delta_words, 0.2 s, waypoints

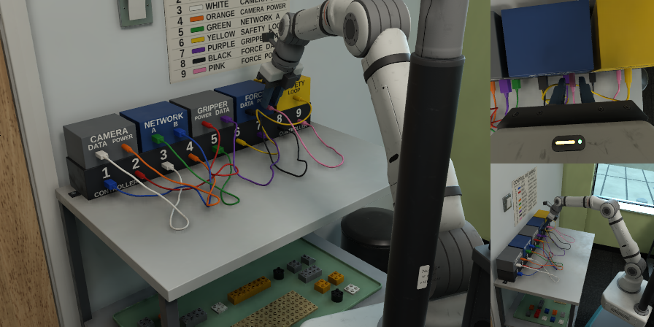R 56 452 1381, -27 90 33, 78 0 63, 25. Camera 574, -1 42 91, 100 2 0

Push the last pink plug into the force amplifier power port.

R right 12 up 25 near 14 tipnear 1 tipright 1 open 35
